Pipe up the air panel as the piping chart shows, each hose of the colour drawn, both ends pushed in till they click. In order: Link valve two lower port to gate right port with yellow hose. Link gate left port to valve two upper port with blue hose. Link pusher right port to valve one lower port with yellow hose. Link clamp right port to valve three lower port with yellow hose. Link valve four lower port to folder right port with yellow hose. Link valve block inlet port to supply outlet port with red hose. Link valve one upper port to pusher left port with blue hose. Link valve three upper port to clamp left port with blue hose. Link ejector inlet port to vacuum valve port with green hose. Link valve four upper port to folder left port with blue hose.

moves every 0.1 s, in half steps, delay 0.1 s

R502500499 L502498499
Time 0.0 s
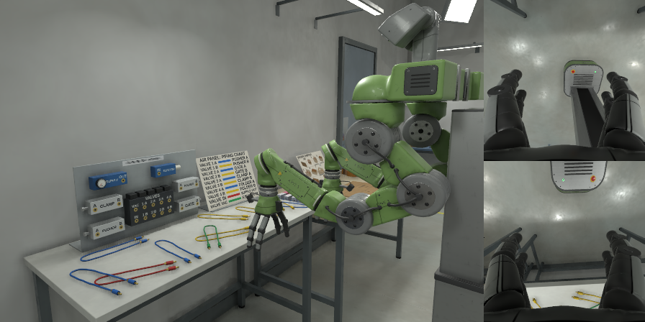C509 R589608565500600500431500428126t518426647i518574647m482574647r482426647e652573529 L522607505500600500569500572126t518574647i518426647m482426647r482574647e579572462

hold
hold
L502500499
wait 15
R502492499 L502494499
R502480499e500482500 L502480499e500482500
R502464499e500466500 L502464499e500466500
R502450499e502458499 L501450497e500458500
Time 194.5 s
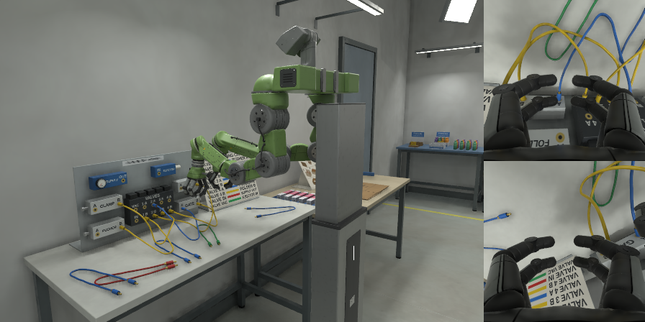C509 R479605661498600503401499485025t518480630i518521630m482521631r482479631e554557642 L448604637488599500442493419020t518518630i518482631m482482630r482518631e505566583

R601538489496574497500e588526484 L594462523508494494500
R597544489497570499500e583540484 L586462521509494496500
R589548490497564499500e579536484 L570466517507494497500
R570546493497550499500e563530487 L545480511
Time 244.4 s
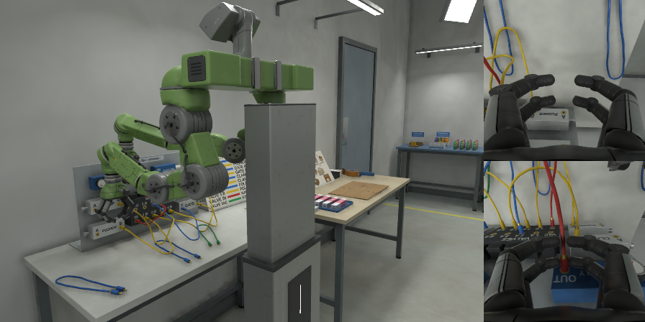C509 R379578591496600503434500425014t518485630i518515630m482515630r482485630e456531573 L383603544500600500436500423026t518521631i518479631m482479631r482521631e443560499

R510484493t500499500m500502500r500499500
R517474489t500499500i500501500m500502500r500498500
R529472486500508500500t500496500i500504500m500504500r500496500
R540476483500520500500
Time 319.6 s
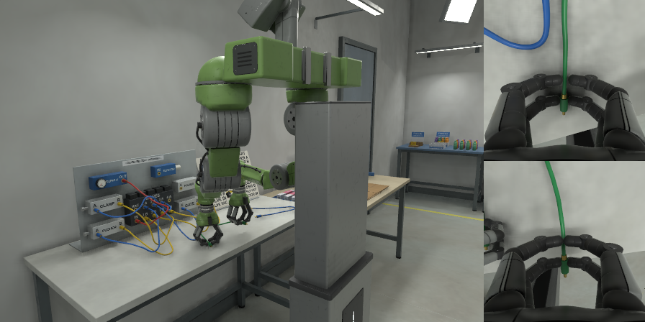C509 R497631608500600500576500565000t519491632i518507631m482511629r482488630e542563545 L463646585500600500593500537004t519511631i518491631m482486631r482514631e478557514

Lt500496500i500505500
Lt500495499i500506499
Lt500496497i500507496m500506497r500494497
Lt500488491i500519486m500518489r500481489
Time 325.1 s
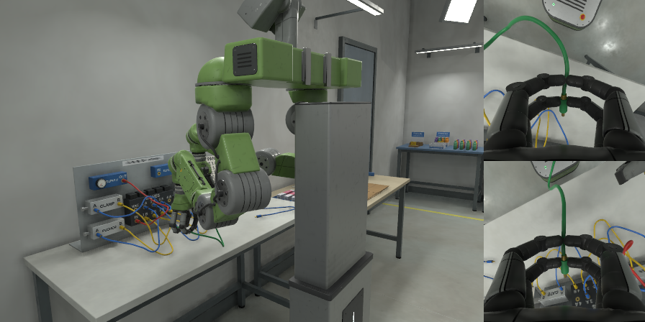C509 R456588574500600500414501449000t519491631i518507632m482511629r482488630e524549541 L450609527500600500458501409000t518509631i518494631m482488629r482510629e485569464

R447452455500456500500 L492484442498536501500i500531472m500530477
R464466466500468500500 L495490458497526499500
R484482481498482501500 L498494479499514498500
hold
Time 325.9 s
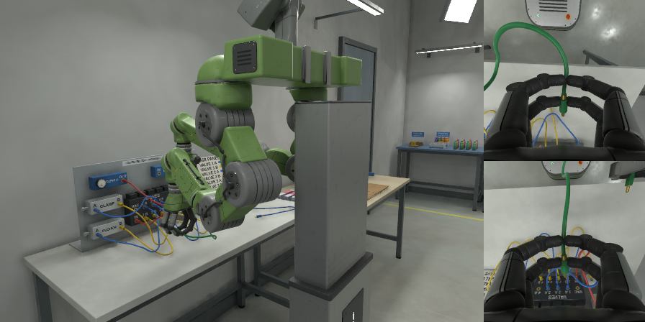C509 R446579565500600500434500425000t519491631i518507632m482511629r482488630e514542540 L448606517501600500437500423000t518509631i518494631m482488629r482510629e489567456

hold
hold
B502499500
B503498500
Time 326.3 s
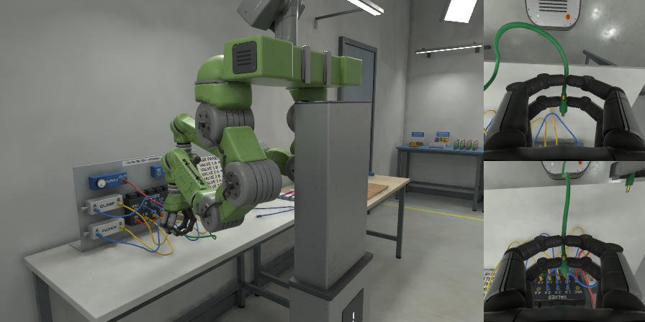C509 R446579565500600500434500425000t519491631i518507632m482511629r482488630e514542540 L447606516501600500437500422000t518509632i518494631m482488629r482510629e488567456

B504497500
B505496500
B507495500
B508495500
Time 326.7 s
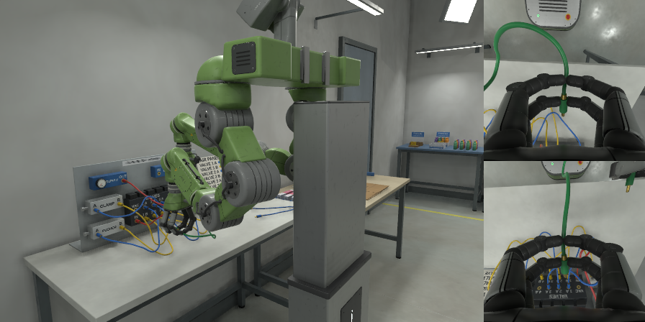C509 R445579567500600500434500425000t519491631i518507632m482511629r482488630e513542542 L447606519501600500437500422000t518509632i518494631m482488629r482510629e488567458

B508494500
B508494500
B508494500
B508494500
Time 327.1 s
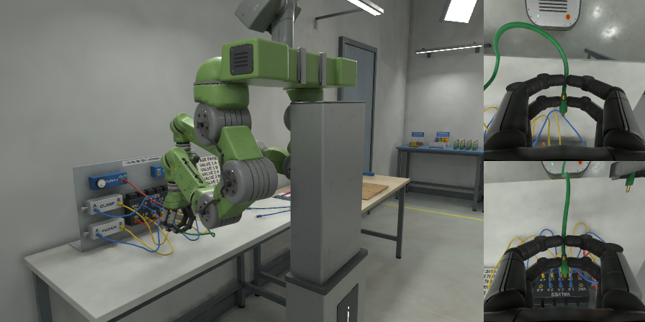C509 R444579571500600500434500425000t519491631i518507632m482511629r482488630e512542546 L446606523501600500437500422000t518509632i518494631m482488629r482510629e487567462

B508494500
B508494500
B508494500
B507495500
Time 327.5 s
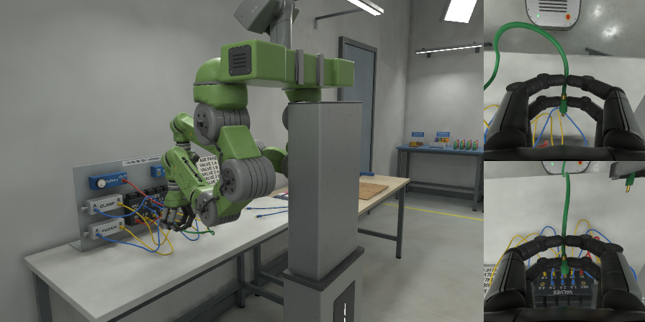C509 R443579575500600500434500425000t519491631i518507632m482511629r482488630e511542550 L445606527501600500437500422000t518509632i518494631m482488629r482510629e486567466

B506496500
B505497500
B504497500
hold
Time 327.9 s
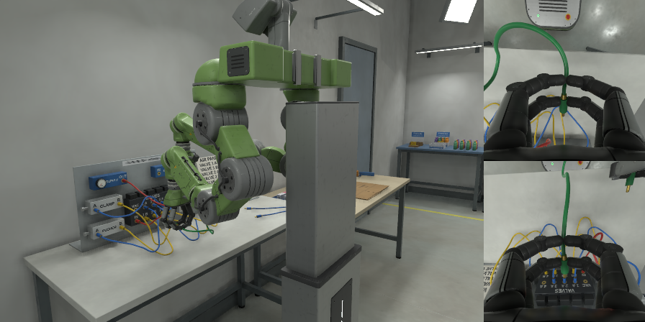C509 R442579578500600500434500425000t519491631i518507632m482511629r482488630e511542554 L444606530501600500437500422000t518509632i518494631m482488629r482510629e485567469

hold
B501499500
B502499500
B503498500
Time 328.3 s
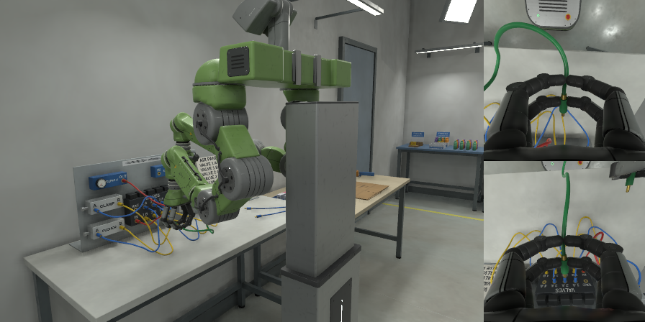C509 R442579579500600500434500425000t519491631i518507632m482511629r482488630e510542555 L444606530501600500437500422000t518509632i518494631m482488629r482510629e485567470

B504497500
B505496500
B506496500
B507495500
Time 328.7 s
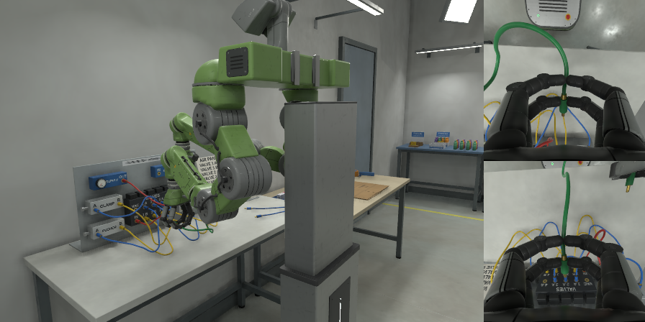C509 R441579581500600500434500425000t519491631i518507632m482511629r482488630e510542557 L443606533501600500437500422000t518509632i518494631m482488629r482510629e484567472

B508494500
B508494500
B509494500
B509494500
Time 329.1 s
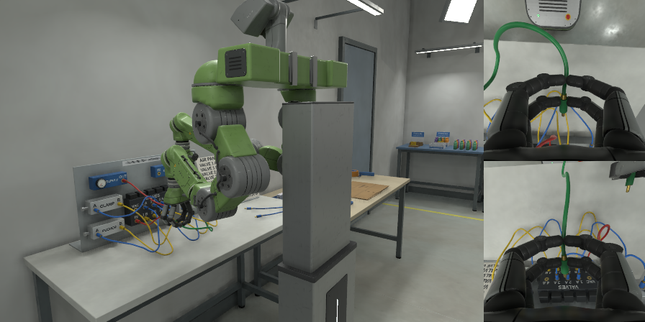C509 R441579585500600500434500425000t519491632i518507632m482511629r482488630e509542560 L442606537501600500437500422000t518509632i518494631m482488629r482510629e484567475

B508494500
B507494500
B507495500
B507495500
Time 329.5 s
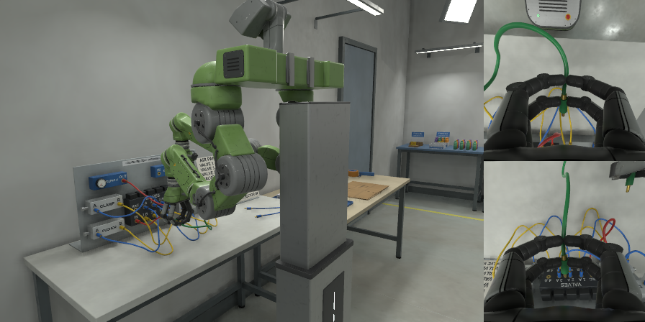C509 R440579590500600500434500425000t519491632i518507632m482511629r482488630e508542565 L441606541501600500437500422000t518509632i518494631m482488629r482510629e482567481

B506496500
B504497500
B503498500
hold
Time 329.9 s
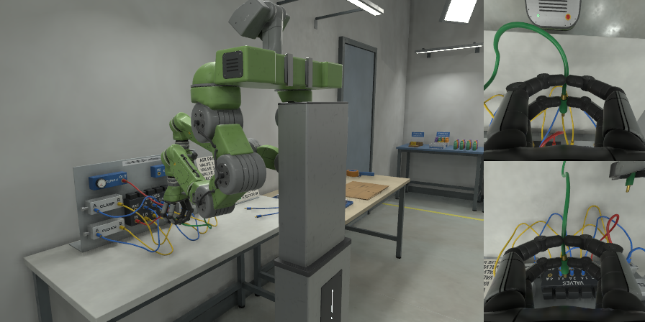C509 R439579592500600499434500425000t519491632i518507632m482511629r482488630e507542567 L441606544501600500437500422000t518509632i518494631m482488629r482510629e482567483

hold
B501499500
B503498500
B505497500
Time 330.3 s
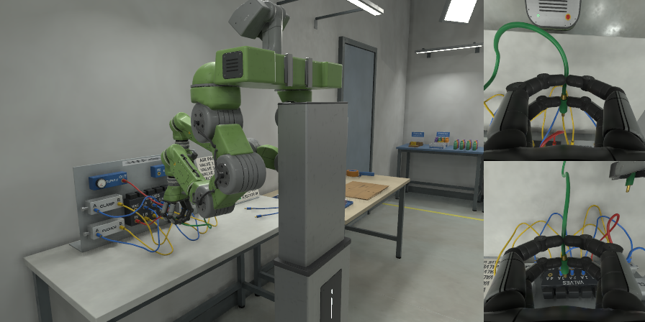C509 R439579592500600500434500425000t519491632i518507632m482511629r482488630e507542568 L441606544501600500437501422000t518509632i518494631m482488629r482510629e482567484

B506496500
B507494500
B508494500
B508494500
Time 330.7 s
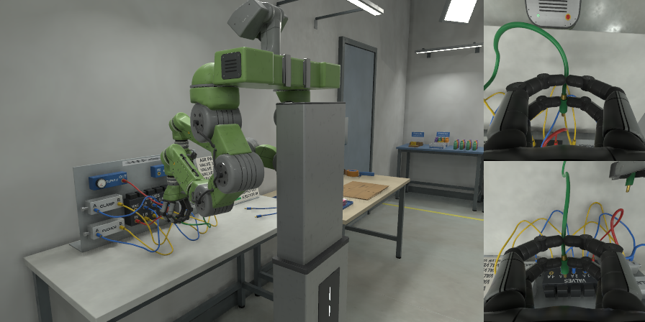C509 R438579596500600500434500425000t519491632i518507632m482511629r482488630e506542572 L439606548501600500437500422000t518509632i518494631m482488629r482510629e481567487

Rm500471476 B508494500
B508495500
B507496500
B505496500
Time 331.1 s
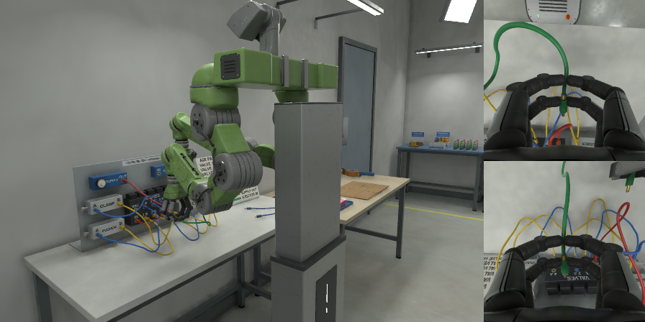C509 R437579600500600500434500425000t519491632i518507632m482511629r482488630e505542576 L439606552501600500437500422000t518509632i518494631m482488629r482510629e480567491

B504496500
hold
hold
hold
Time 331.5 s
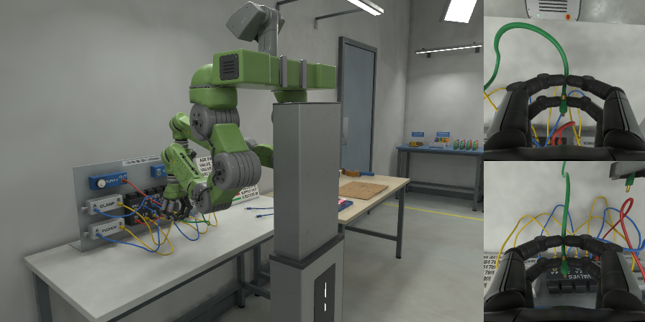C509 R437579602500600499434500425000t519491632i518507632m482511629r482488630e505542577 L438606553501600500437500422000t518509632i518494631m482488629r482510629e479567492

hold
hold
hold
hold
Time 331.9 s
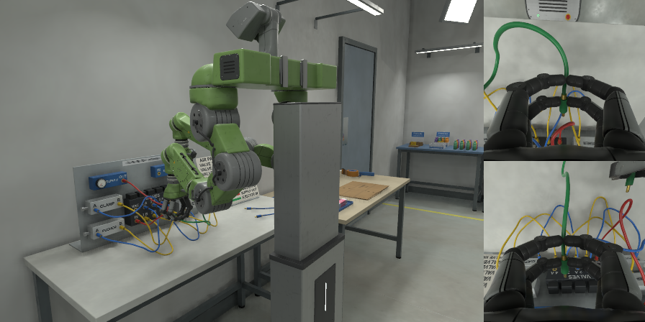C509 R437579601500600500434500425000t519491632i518507632m482511629r482488630e505542577 L438606553501600500437500422000t518509632i518494631m482488629r482510629e479567492

hold
hold
hold
R507498514 L497484512
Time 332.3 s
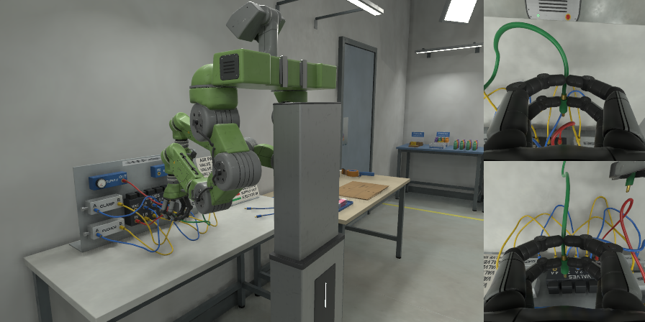C509 R437579601500600500434500425000t519491632i518507632m482511629r482488630e505542577 L438606553501600500437500422000t518509632i518494631m482488629r482510629e479567492

R511498537 L488466530
R517500563501500502500e501496526 L479444553i500531471e485482525
R521500579 L473432569501502502500
R520500573e503492530 L467430574e474468544
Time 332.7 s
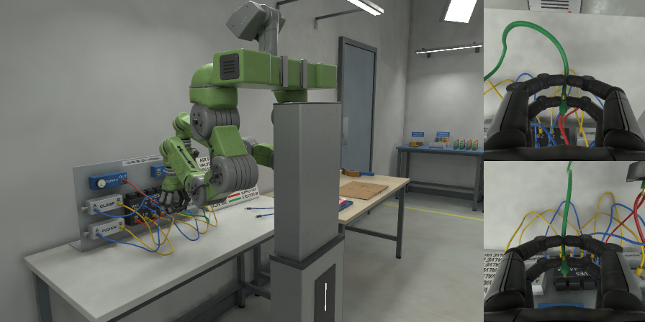C509 R439579613500600500433500425000t519491632i518507632m482511629r482488630e505542582 L434596563500600500436500423000t518509632i518494631m482488629r482510629e473560502

R515500555 L463438571
R510498526503500501500 L450460571
R504498505e503494501 L436478574
L426492572
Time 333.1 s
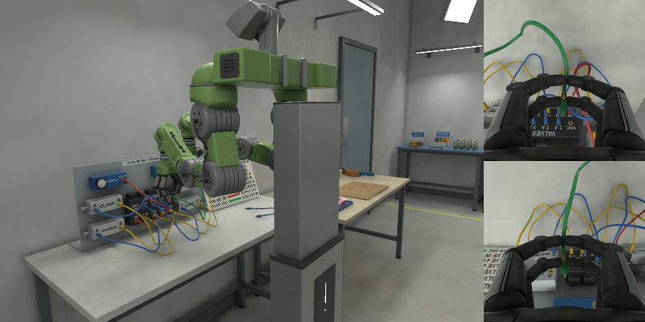C509 R441579621499600500434500425000t519491632i518507632m482511629r482488630e506541585 L423588579501600499436500423000t518509632i518494631m482488629r482510629e462551519

R498498496 L423496571
R488498497 L425500570
R471498496 L430508567
R446498493e456478510 L451532546505500502500
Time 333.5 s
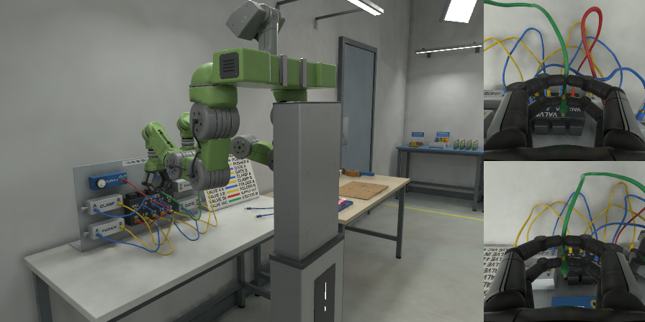C509 R438579621500600501434500425000t519491632i518507632m482511629r482488630e503539585 L407588594501600499436500423000t518509632i518494631m482488629r482510629e449548534

R424498490 L472556520
R417496489 L482572495507500501500
R418494491 L481570478511500499500
R435496503 L473562462510500497500
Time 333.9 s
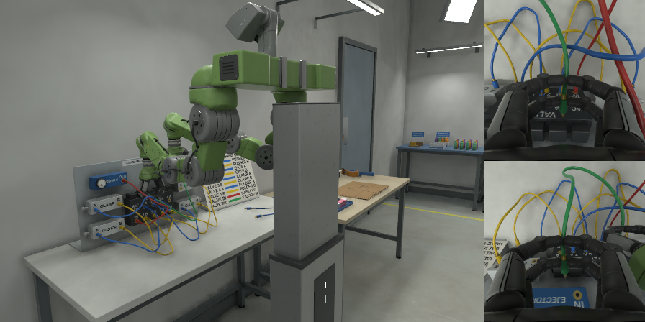C509 R423579620501600500434501425000t519491632i518507632m482511629r482488630e493535587 L402599597502600502436502423000t518509632i518494631m482488629r482510629e447553536

R455496513 L466546461509500496500
R477498513 L468540480
R492498506 L477540502
L486532511
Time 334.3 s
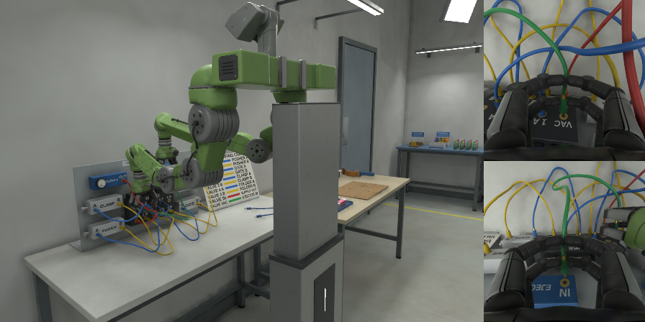C509 R414579621500600501434501425000t519491632i518507632m482511629r482488630e484530590 L395611592505600506436508423000t518509632i518494631m482488629r482510629e443560531

R503498501 L492522511
hold
hold
L501502497
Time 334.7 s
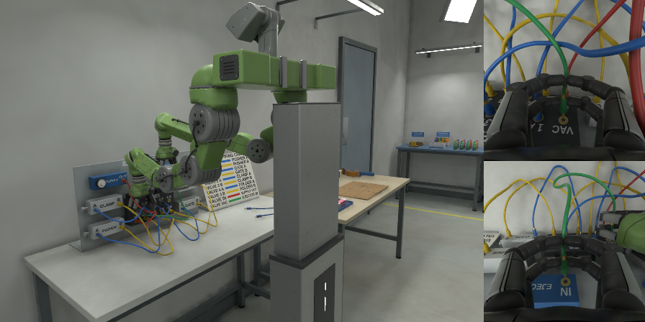C509 R414579622499600501434500425000t519491632i518507632m482511629r482488630e484531590 L393614593504600506436507423000t518509632i518494631m482488629r482510629e442560532

hold
hold
hold
R495498504 L495502504
R490498512 L489502510
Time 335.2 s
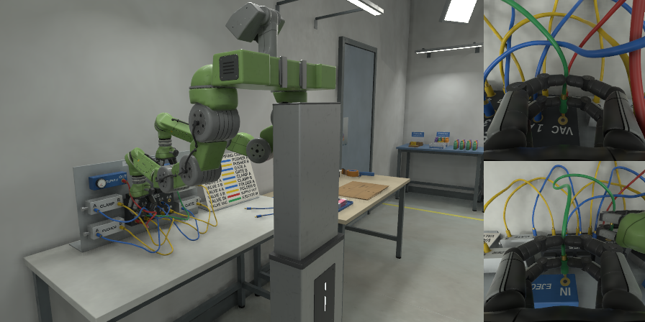C509 R414579622499600501434500425000t519491632i518507632m482511629r482488630e483530590 L393614594504600506436507423000t518509632i518494631m482488629r482510629e442560533

R488498512 L486500511
R491500509501500502500 L487500511503502501500
R494498505503500505500 L490496507504502503500
R497496504505500506500 L495494504504500503500
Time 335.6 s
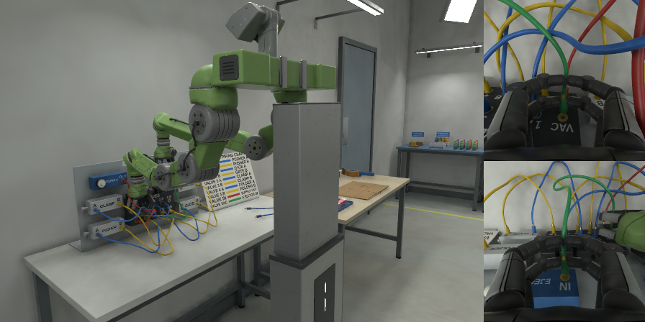C509 R411579624499600501434500425000t519491632i518507632m482510629r482488630e482529592 L390615596503600507436508423000t518509632i518494631m482488629r482511629e441559534

R495496504 L494494505503500501500
R490496507502500504500 L491496509
R487494511 L486494513500500500500
R485492514 L481492516
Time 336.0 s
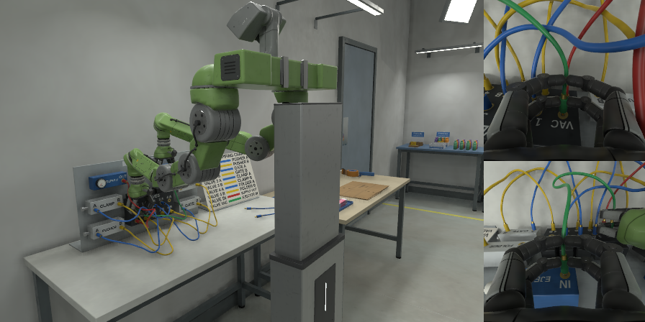C509 R411579625496600503434500425000t519491632i518507631m482510630r482488630e482530591 L390615596501600510436508423000t518509632i518494631m482489629r482511629e441559533

R480490519 L478490519
R477490520t500523481 L474488524
R478490519501500502500 L474488524
hold
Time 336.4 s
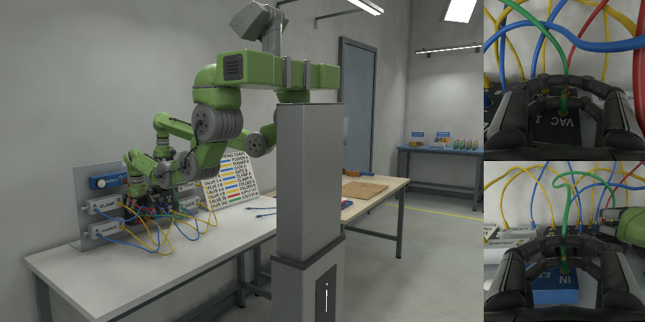C509 R409578626497600503434500425000t519491632i518507631m482511630r482488630e479527593 L389614597501600510436508423000t518509632i518494631m482488629r482510629e439557535

R485494514m500470475
L480490519
R493498508 L486494511
R499502503r500531475 L497500504
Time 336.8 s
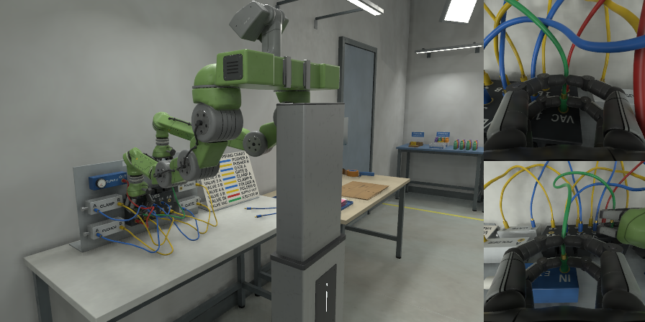C509 R409578626497600503434500425000t519491632i518507632m482510630r482488630e479527593 L388614598500599511437508423000t518509632i518494631m482488629r482511629e439557535

R500502500i500468470 L499502503
L497500504
hold
hold
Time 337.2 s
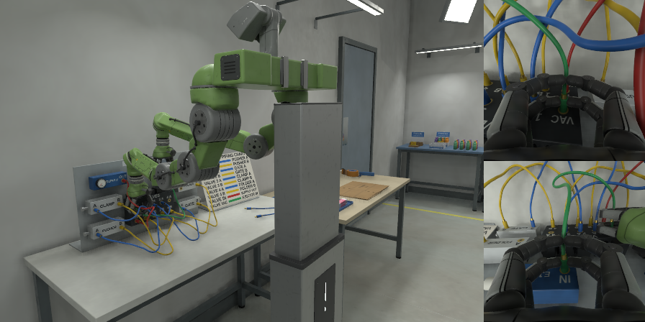C509 R409578626496600503434500425000t519491632i518507632m482510630r482488630e480529592 L388614598500599511437508423000t518509632i518494631m482488629r482510629e440558534

R499500503t500521483i500470474m500473478r500528478 L497498504
R501498502t500510491i500484487m500484489r500517489 L499498503
R502498499t500498497i500502497m500499498r500502498
Rt499493499i500509499m500505500r500496500 Li500531472m500530477
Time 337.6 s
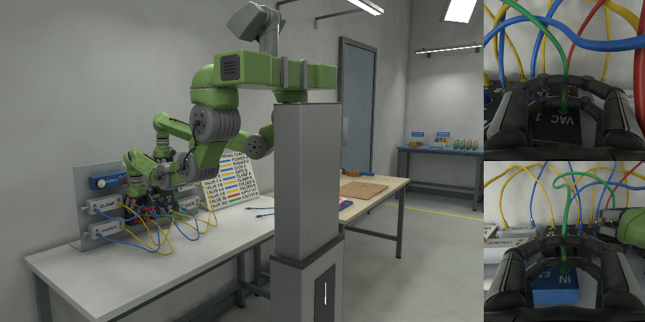C509 R409578626496600503434500425000t519491632i518507631m482511631r482488630e481529592 L388614598500599511437508423000t518509632i518494631m482488629r482510629e440558534

R502498499t499492500i500511500m500506500r500495500 L501500502t501484486i500523480m500523484r500478484
R504494498m500505500 Lt500496494i500506493m500509495r500492495
R508484494t500498500i500504500 Lt500506499i500492499m500497501r500504501
R517476489t500499500r500498500 Lt500507499i500489499m500495501r500506501
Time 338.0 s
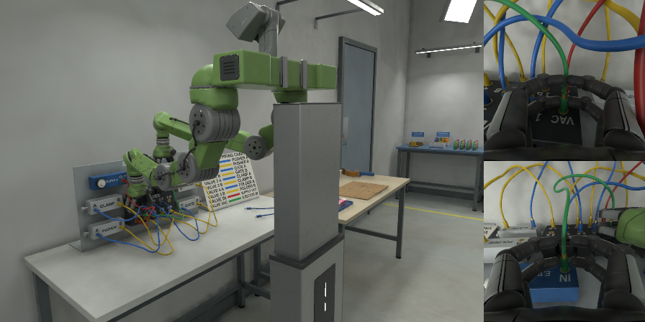C509 R410577625496600503434500425018t518483631i518517631m482517631r482483630e482529592 L388614598500599511437508423001t518510630i518493630m482488629r482512629e440559534

R532474489500496500500t500496500i500504500m500504500r500496500 L500498500t500508501i500488501
R549486492499492498500r500496500 L502494499496502497500t501506501i500493501m500495502r500504501
R569512504499484498500 L507484497i500498501r500501501
R583540520498478496500 L515472495i500501500m500496501
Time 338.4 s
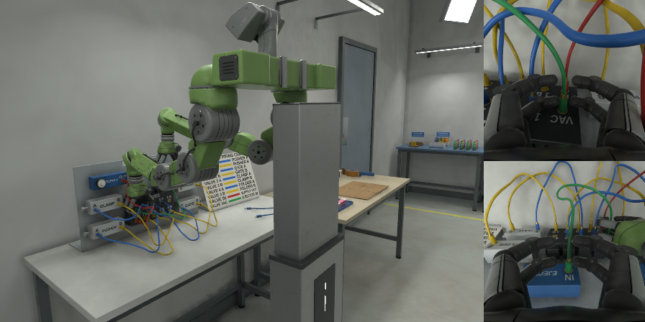C509 R417574624495600504437500422024t518480631i518520631m482520631r482480631e486530590 L388614597501599510437508423019t518518631i518482630m482485630r482517631e440559534

R594554528498476496500 L528462507494502501500m500498501r500499500
R597556531498474496500 L540454523493502503500t500499500m500501500
R597558531498472496500e561562502 L541446529490502503500t499498500
R594558530498472496500e558562501 L536444525489500501500t499497500
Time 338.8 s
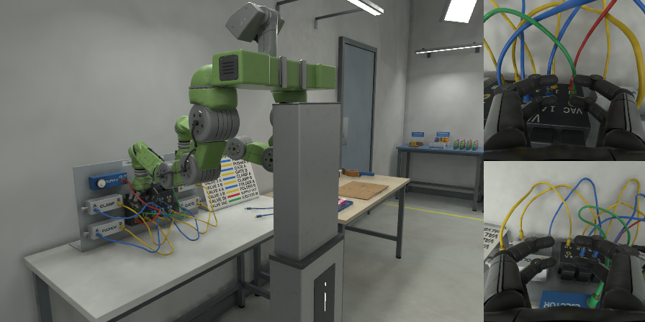C509 R436585630496600502452500412026t518479631i518521631m482521631r482479631e500542590 L394606600499600508436505423019t519518631i518483630m482482631r482516631e443557535

R594556528498474496500e554556501 L523434515490500498500
R591554527498474496500 L513424505491498495500t500503500i500497500m500497500r500503500
R591556527500474496500 L517412498496492495500t500505500i500496500m500496500r500505500
R593558526500474496500 L532404498496486497500i500496500
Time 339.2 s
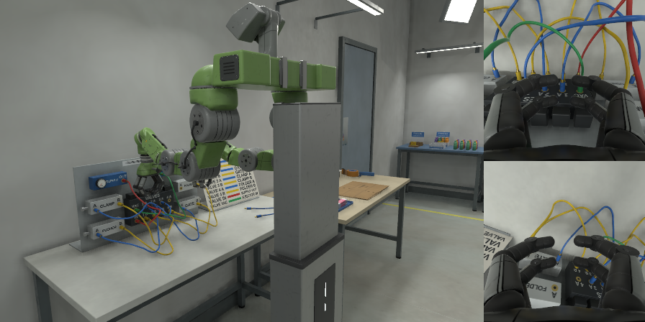C509 R455597637497600500470499404026t518479631i518521631m482521631r482479631e513554589 L398592603500600501437501422019t518518631i518482630m482482631r482517631e443548541

R593556526501474497500 L547404497497482499500
R594554528499474498500 L557410499500478500500
R594558528498474496500 L577438498499468498500
R587558524500474496500 L596468500499460498500
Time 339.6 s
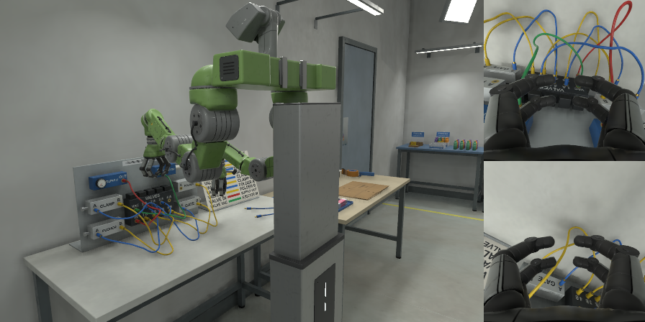C509 R477611644499600499492499400026t518479631i518521631m482521631r482479631e526566587 L411572603500600501453501412026t518521631i518479631m482479631r482521631e450533540

R570550520501480497500 L605490500499456498500
R551536513502486499500 L606496499499454498500
R527520505502492499500 L610500498499452498500e554496483
L613502499499452498500
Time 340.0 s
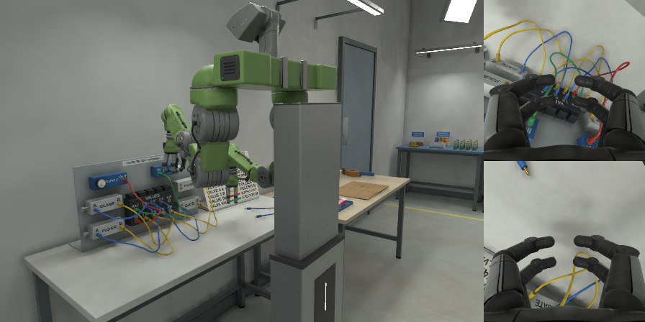C509 R488619647499600499503499400026t518479631i518521631m482521631r482479631e531571585 L430570604499600501480501402026t518521631i518479631m482479631r482521631e460531536

R499498498 L614502500498452496500
L614500500498452496500
L611502499499452498500
R501498497 L604510498500456500500
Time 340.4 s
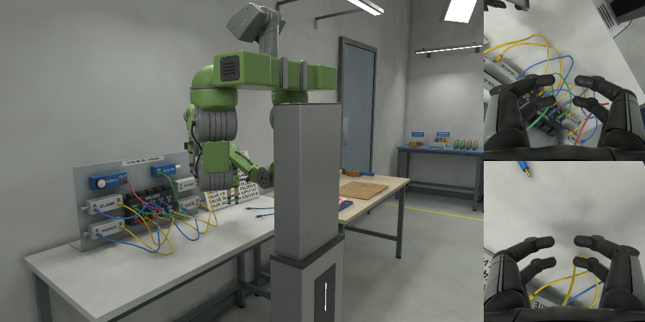C509 R488619648500600500503500400026t518479631i518521631m482521631r482479631e531572585 L454570605499600501515501401026t518521631i518479631m482479631r482521631e471529533

L581536498501466497500
L558566496501476497500
L537592498499482498500
L526604499499488498500
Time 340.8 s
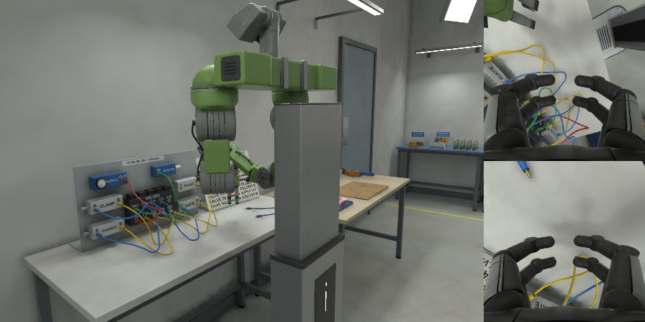C509 R488619648500600500503500400026t518479631i518521631m482521631r482479631e531572585 L470580605499600501537501407026t518521631i518479631m482479631r482521631e478534530

L521610497502490499500
L522610496502492499500
L522608496502492499500
L521602497503492501500
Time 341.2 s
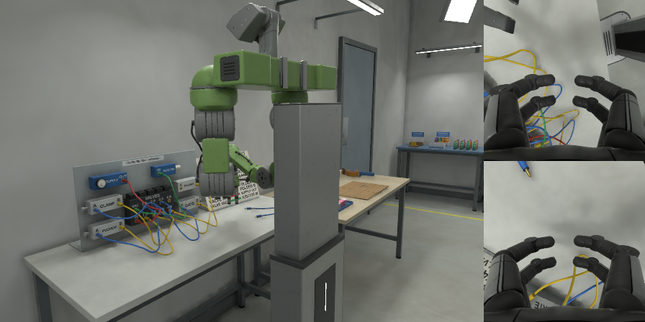C509 R488619648500600500503500400026t518479631i518521631m482521631r482479631e531572585 L475603605500600500544500410026t518521631i518479631m482479631r482521631e480546529

L517584498503494501500
L513562498502496499500
L505534497
hold
